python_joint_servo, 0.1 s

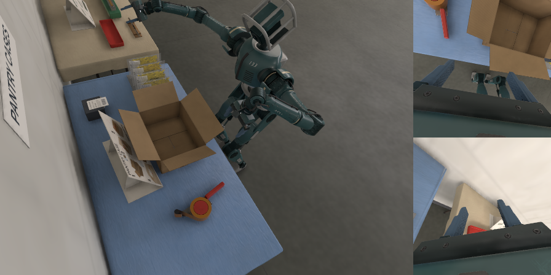R joints 99 73 -81 74 55 -48 -36, 616 -620 416, 84 -39 -38, 18 -46 87, 62. L joints 138 76 -110 112 109 -93 38, 403 338 360, 26 -17 -95, 1 -98 18, 110. Torso joints 368. Base. Camera 926 878 1240, -34 -48 -81, -88 45 11
right.servo_j([1.732, 1.279, -1.410, 1.289, 0.959, -0.829, -0.635])
right.gripper.move(0.062)
left.servo_j([2.411, 1.333, -1.926, 1.948, 1.909, -1.619, 0.671])
left.gripper.move(0.110)
torso.move(0.368)
base.move(0.000, 0.000, 0.000)

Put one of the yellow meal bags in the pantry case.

right.servo_j([1.722, 1.314, -1.389, 1.269, 1.095, -0.964, -0.595])
